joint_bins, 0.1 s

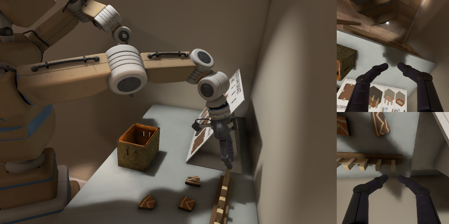R joints 109 8 -145 28 -66 35 68, 614 -394 91, 25 -23 -94, 67 74 0, 21, tips 0 -19 146, 0 18 146. L joints 134 -1 -112 86 -69 33 74, 424 66 162, 15 0 -99, 23 97 3, 20, tips 0 19 146, 0 -18 146. Torso joints 389. Base. Camera 217 -835 495, 36 84 -41, 93 -37 6

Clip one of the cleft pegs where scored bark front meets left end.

127 129 131 130 128 125 127 42 128 128 128 128 128 128 128 128 128 128 128 128 128 41 128 128 128 128 128 128 128 128 128 128
